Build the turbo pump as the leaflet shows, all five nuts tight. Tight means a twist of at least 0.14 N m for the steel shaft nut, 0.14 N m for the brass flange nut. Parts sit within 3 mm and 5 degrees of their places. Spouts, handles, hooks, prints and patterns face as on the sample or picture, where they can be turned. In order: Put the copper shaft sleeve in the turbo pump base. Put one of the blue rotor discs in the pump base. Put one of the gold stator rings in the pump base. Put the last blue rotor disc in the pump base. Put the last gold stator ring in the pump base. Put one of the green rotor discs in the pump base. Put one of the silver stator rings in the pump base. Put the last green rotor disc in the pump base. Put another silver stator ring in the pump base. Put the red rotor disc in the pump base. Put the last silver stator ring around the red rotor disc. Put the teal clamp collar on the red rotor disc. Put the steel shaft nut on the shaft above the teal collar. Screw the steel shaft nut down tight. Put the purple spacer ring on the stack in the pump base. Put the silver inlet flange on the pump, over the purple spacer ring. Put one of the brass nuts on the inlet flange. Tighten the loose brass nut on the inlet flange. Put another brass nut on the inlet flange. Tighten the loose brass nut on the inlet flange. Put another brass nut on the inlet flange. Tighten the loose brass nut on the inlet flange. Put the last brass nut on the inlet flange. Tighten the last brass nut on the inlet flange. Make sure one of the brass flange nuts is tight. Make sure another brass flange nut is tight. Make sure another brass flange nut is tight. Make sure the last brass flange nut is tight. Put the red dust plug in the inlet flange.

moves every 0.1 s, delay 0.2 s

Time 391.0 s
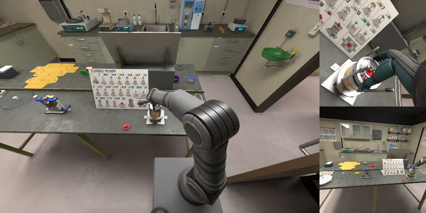C550 R493633370500600502503498600081t512493604i518586605m504586606e528548283 E500550

hold
Rt500511502i500493502m500497500
Rt500501500i500501500m500500501
Rt500499500m500501500
Rt500499500i500501500m500502500
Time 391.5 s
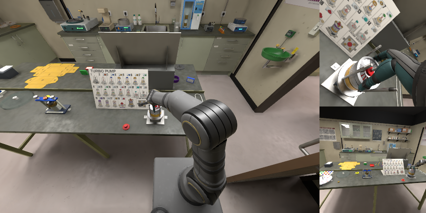C550 R493635370500600502503498600081t511492604i518586605m504586606e528548283 E500550

Rt500499499i500502499m500502499
R501500501t500498500i500503499m500503499
Rt501494497i500507496m500505497
Rt501495498i500504498m500505498
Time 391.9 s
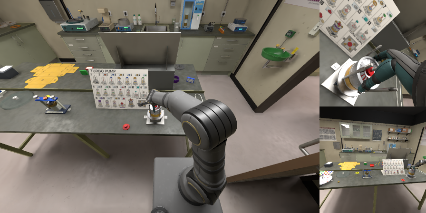C550 R493635370500600502503498600081t511489603i518588605m503588606e528549283 E500550

Rt501497498
Rt501499500i500502499
Ri500503498
hold
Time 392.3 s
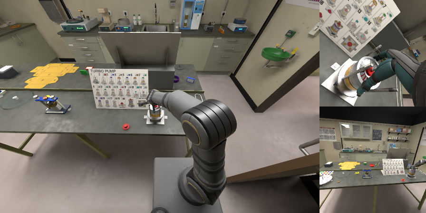C550 R493635370500600502503498600081t512484600i518590604m503593603e528549283 E500550

hold
hold
Rt500500499
hold
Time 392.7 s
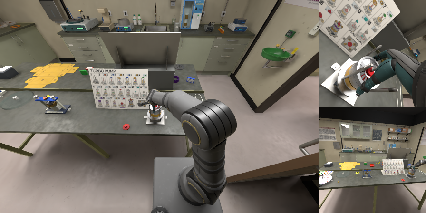C550 R493635370500600502503498600081t513485601i518590604m503594603e528549283 E500550

hold
hold
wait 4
R501493500
R501482500
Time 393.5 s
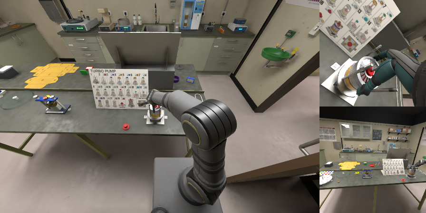C550 R493635370500600502503498600081t513485601i518590604m503594603e528549283 E500550

R501466500
R501453500
R501448501i500503498
R500453500i500503498
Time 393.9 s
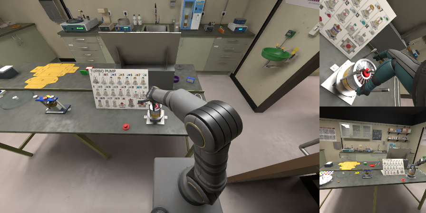C550 R493628370500600502503498600081t513485601i518590604m503594603e529548282 E500550

R501466500i500503498
R501482500
hold
hold
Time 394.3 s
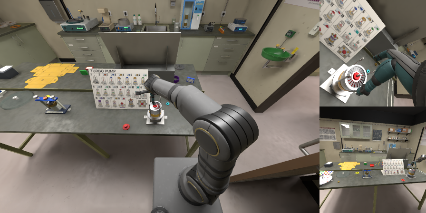C550 R493614370500600502503498600081t513485601i518590604m503594603e533546278 E500550

hold
R502496504500495500500t500501501i500496501m500497501
R504493507500490500500t500507504i500491502m500491502
R506494511500484501500t500511504i500487501m500488502
R507499513500480501500t500511503m500489501
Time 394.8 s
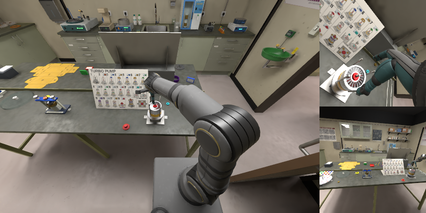C550 R493613370500600502502498600081t513485601i518589604m503593604e533546277 E500550

R508504515500476501500t500509501i500495498m500488500
R508506516500475500500t500508500i500494499m500488500
R509507516501474500500t500511500i500490500m500488500
R510507516501474500500t500512500i500495500m500493500
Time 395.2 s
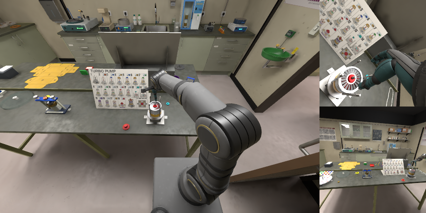C550 R495612374499600501481499598068t513497605i517575606m503579605e534546279 E500550

R512505514501474500500t500511500i500495500m500495500
R516507514500475500500t500502500m500499500
R521519520500481500500t500507499i500492499m500495499
R527536528500487500500t500503500i500499500m500498500
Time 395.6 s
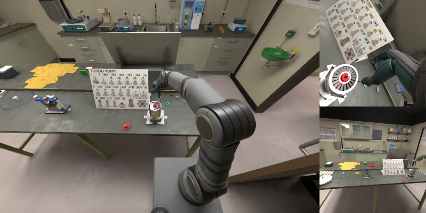C550 R498614379499600501454498589046t513509605i517567605m504568605e536547284 E500550

R530549535t500507500i500496500m500497500
R532555539t500500501i500503500m500500501
R531556539t500499500
R530556538m500501500
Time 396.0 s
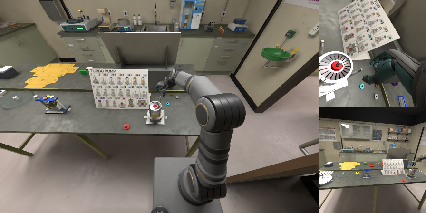C550 R505624387499600501439499579037t513514604i517563605m504565605e539552295 E500550

R528554534
R524550529500500500500
R516544520
R509536511
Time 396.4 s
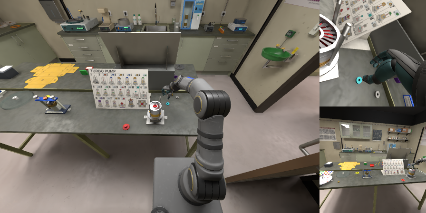C550 R515642399499600501438499579039t513514604i517565605m504565606e543563309 E500550

R504523504
hold
hold
R500500500
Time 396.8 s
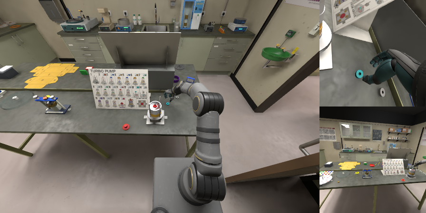C550 R519655404499600500438499579039t513514604i517565605m504565605e545571317 E500550

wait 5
R500499500
hold
hold
R500508499
R500518498
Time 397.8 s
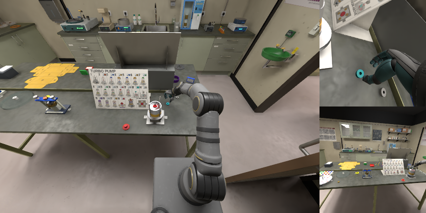C550 R519656405499600501438499579039t513514604i517565605m504565605e546572317 E500550

R500526497
R500527498
R500522499
R500517500
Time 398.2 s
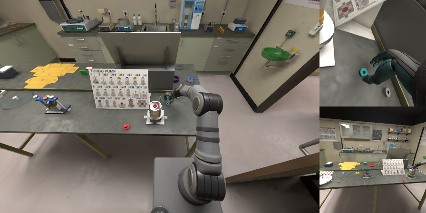C550 R519662404499600501438499578039t513514604i517565605m504565605e546574318 E500550

R500510500
hold
hold
hold
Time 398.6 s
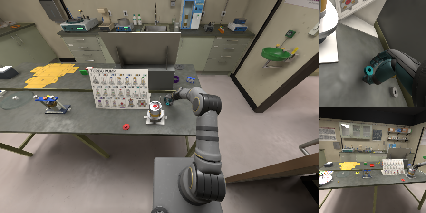C550 R519667404499600501438499579039t513513604i517565605m504565605e547577320 E500550

Rt500505500i500495500m500495500
Ri500490500
Ri500493500m500495500
Rt500505500i500496500m500495500
R500501500i500498500m500495500
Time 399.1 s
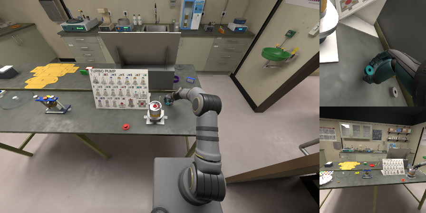C550 R519667404499600501438499579032t513516604i517559605m504561605e547577320 E500550

Rt500505500
Rt500505500
Rt500501500i501500500
Rt500506499i500497500m500498500
Ri500496499m500498499
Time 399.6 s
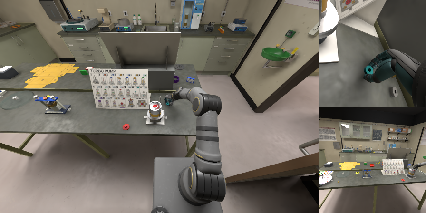C550 R519667404499600501438499579024t513519605i518556605m504556605e547577320 E500550

Rt500506499m500498499
Rt500506499m500498499
hold
hold
R500488500
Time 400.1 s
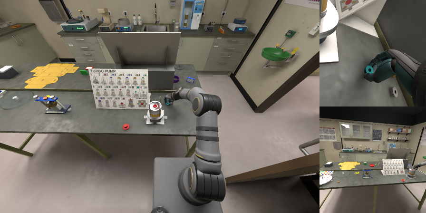C550 R519667404499600501438499579021t513521604i518554605m504554605e547577320 E500550

R500474500
R497455497
R494443492
R490436485t500503499m500499500e486463471
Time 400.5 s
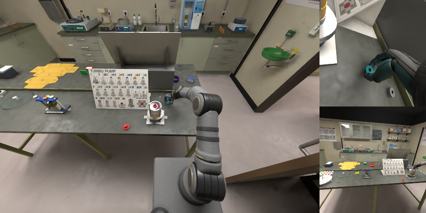C550 R519662404499600501438499579020t513521604i518555605m504554605e547575319 E500550

R487434481e485463467
R485435478e486465465
R484436478t501504500i500497500e488469465
R484436477t501505500m500498500
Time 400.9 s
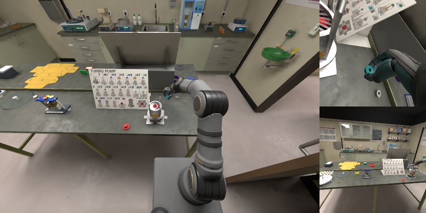C550 R515642399499600501438499579020t513521604i518555605m504554605e543564311 E500550

R484438477500501500500t501505499
R483444476500505500500t500506499i500496499m500497499
R483455476500509500500t500504499i500497499m500498499
R483470476499515500500t500503499
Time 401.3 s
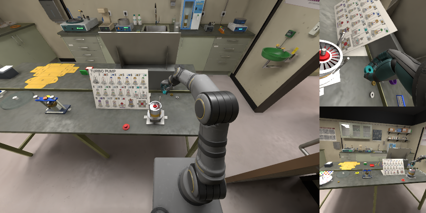C550 R510621392499600502439498579020t513522605i518555605m504553605e540554299 E500550

R484484477499519500500i500498500m500499500
R484492478500522500500t500503500
R484496478500523500500t500504500i500497500
R484496478500524500500i500497499
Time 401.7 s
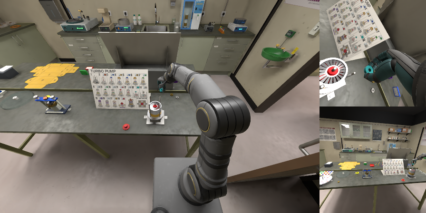C550 R504612384500600501453499588020t513521604i518555605m503553605e537549288 E500550

R484497478500524500500t500503499i500498499
R484501479500524501500
R485505480500523501500
R487514483500520500500t500502500
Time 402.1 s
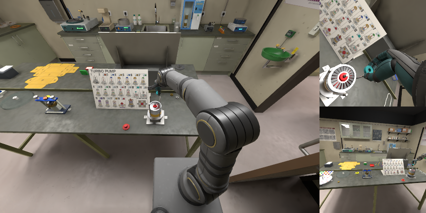C550 R499611376500600501478499597020t513521605i518554605m503553605e535546280 E500550

R490522486500516500500i499499500
R494528491500510500500
R497528496500506500500
R500520499
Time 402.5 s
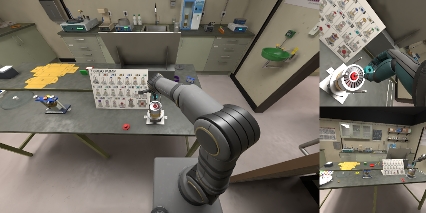C550 R494615371500600502499498600021t513520605i518555605m503553605e533546278 E500550

hold
hold
hold
hold
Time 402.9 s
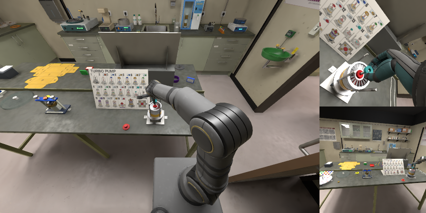C550 R494622370500600502503498600021t513520605i517555606m503553605e532547279 E500550

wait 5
R501500501
hold
hold
R502505501
R502510502
R502513502
R501513501
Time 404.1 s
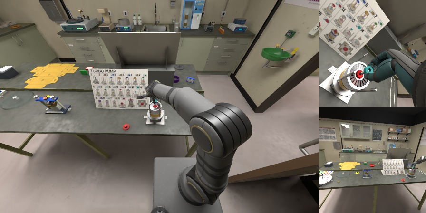C550 R494622370500600502503498600021t513520605i517555606m503553605e531547279 E500550

R501515500
R501516500
R501517501
R500514501
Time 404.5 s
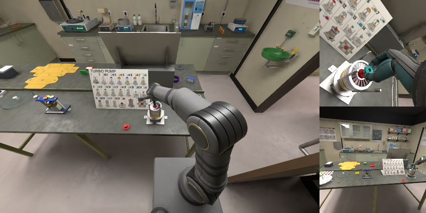C550 R494626370500600502503498600021t513520605i517555605m503553605e530547281 E500550

R501510500
R501505500
hold
hold
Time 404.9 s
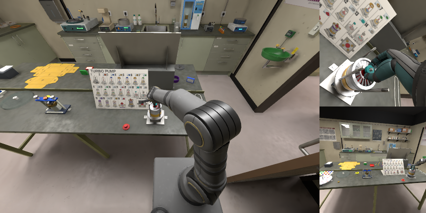C550 R494631371500600502503498600020t513520605i517554605m503553605e529548282 E500550

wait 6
Rt500501500i500499500
Rt500501500i500499500
Rt500499500i500501500m500501500
Rt500498500i500502500m500502500
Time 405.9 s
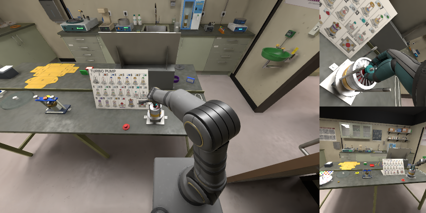C550 R494632370500600502503498600021t513520605i517555606m503553605e529548282 E500550

Rt500497500i500503500m500503500
Rt500497500i500503500m500504500
Rt500497500i500505500m500505500
Rt500499500m500505500
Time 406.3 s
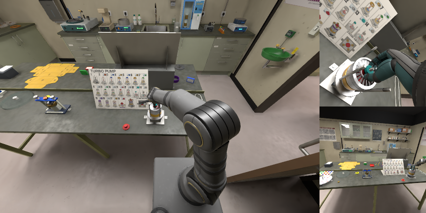C550 R494632370500600502503498600024t513518605i517556606m503554605e529548282 E500550

Rt500501500i500502500
hold
hold
hold
